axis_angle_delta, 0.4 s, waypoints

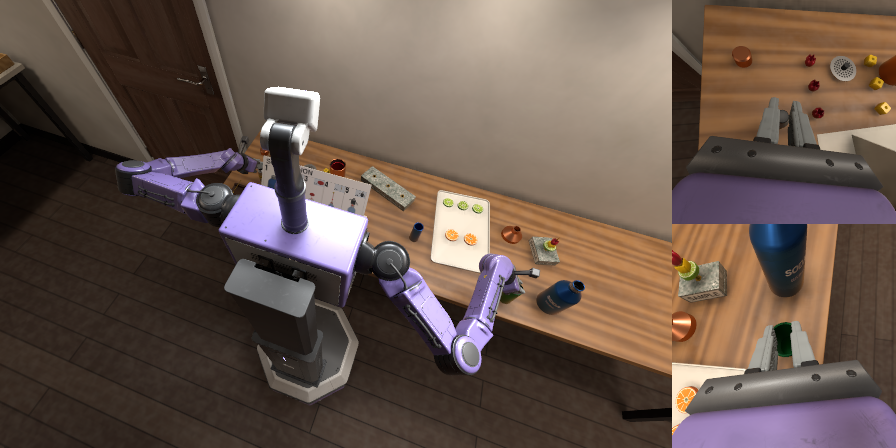R 289 -706 115, 20 -66 -72, -96 -29 0, 23. L 493 388 106, 67 -16 -72, -24 -97 0, 17. Base. Camera -336 -223 1204, 51 15 -85, 33 -94 3

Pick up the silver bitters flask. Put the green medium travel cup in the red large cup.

right position: 2.8 3.3 5.9; rotation: 0.00 0.01 1.00 10.5; gripper: 2.6
left position: 0.0 0.0 0.0; rotation: -0.14 -0.79 -0.60 0.1; gripper: 1.0
base: 0.0 0.0 0.0
